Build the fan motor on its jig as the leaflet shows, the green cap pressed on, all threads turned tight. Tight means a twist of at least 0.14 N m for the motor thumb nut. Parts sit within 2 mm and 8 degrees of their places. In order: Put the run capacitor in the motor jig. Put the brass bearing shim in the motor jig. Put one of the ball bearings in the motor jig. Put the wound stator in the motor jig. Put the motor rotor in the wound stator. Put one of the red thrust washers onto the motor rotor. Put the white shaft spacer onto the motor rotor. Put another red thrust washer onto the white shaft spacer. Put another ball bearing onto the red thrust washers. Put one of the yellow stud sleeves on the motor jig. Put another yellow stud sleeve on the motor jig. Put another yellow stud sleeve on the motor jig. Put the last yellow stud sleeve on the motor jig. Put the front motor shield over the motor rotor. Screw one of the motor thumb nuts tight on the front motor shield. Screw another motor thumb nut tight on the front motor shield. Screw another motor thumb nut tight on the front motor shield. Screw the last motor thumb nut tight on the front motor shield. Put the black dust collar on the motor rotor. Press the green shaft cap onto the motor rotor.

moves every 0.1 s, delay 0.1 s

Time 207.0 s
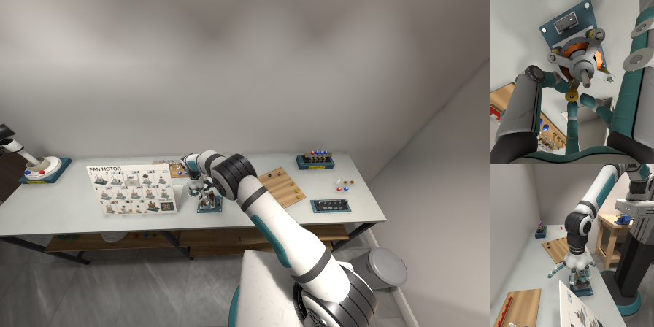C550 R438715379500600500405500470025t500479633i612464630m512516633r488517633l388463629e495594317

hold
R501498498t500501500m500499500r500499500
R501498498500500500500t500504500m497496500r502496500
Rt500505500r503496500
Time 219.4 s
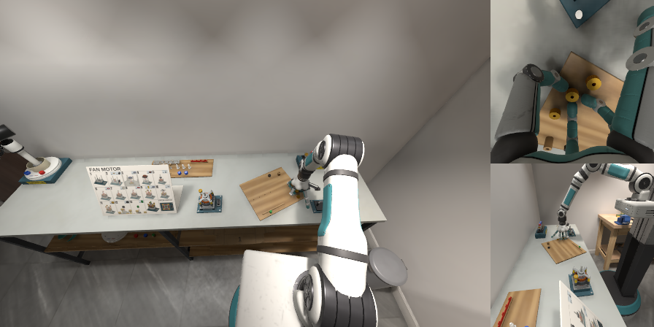C550 R581738393500600499400500496030t500477632i613464629m514518633r487519633l389464631e569591336

hold
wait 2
R501500499t500502500m499499500r501498500l498499498
Rt500505500m497496500r503496500
R500500499r503496500
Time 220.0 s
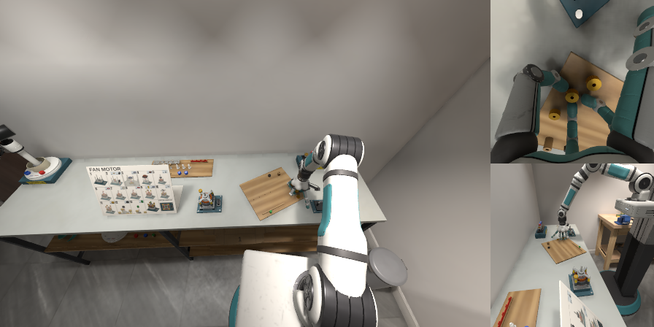C550 R581738393500600500400500496029t500478632i613464629m513518633r487518633l389464631e569591336

Rt500505500m497496500r503496500
Rt500505500m497496500r503496500
Rm497496500r503496500
Rt500500499m499500500r501499500
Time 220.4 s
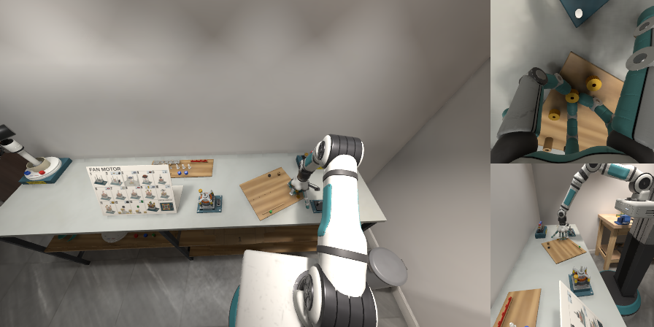C550 R581738393500600500400500496018t500483633i613464629m510514633r490514633l389464631e569591336

Rt500502497i499500502m498498497r502498497l499500499
R501498499t500505496i495501504m497496496r503496496l502501502
R501496499t500507495i494502505m496495495r504494494l505502504
R500490499i492502507m497495496r504495496l507502506
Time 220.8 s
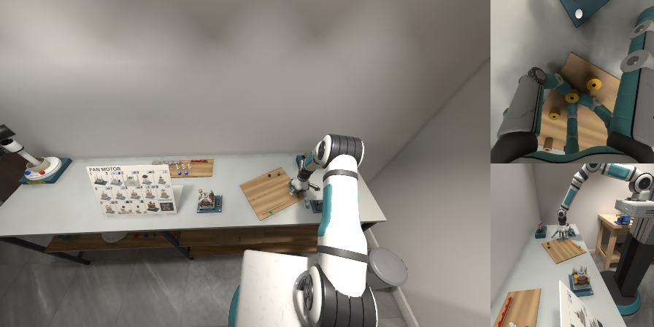C550 R581738393500600500400500496016t500483632i610464632m509513632r490513633l390465632e569591336

R497483498t500506496i494502505l507502505
R488474496500497500500i496501503l506502505
R476467495500493500500l505502504
R463471492500490500500i497501502l506502504
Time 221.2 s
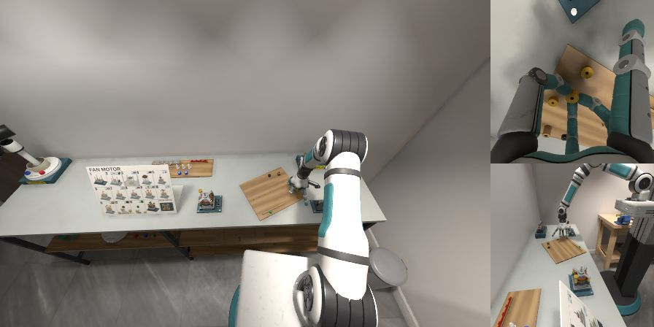C550 R578729392500600500400500492016t500484632i602467639m509513632r491513632l398467638e567585334

R455479490500488500500l502500501
R451485489500485501500
R450488489500484501500i498501501l501500501
R450489489500483500500i498501501l503501502
